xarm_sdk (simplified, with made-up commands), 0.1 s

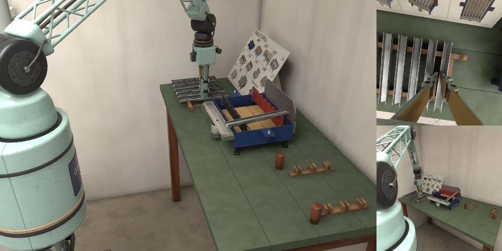R 671 631 46, 0 0 -100, 4 -100 0, 11. Base. Camera 337 -987 795, 13 86 -49, 99 -17 -3
arm.set_servo_cartesian([670.8, 631.4, 46.1, 179.8, 0.1, 2.6])
arm.set_gripper_position(53)
base.move(0.0, 0.0, 0.0)

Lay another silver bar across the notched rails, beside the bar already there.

arm.set_servo_cartesian([669.8, 631.1, 46.4, 179.8, 0.1, 2.6])
arm.set_gripper_position(0)
base.move(0.1, -0.1, 0.0)
